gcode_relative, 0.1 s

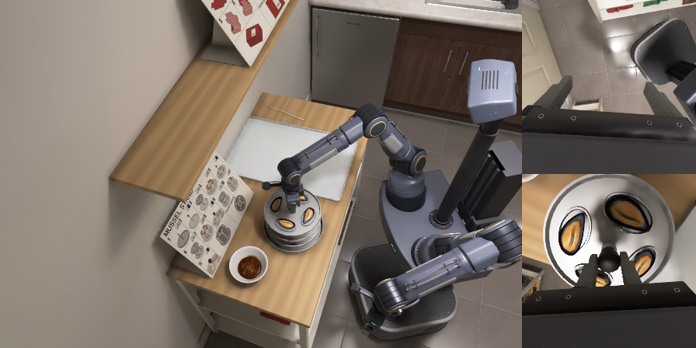R 543 -111 176, 0 0 -100, -4 -100 0, 32. L 377 344 180, 6 -6 -100, -70 -71 0, 110. Base. Camera 664 682 1503, -2 -59 -81, -98 16 -10

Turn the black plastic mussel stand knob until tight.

T1 G91 G1 X1.0 Y0.0 Z-0.2 A0.0 B0.1 C-11.9 S22.9
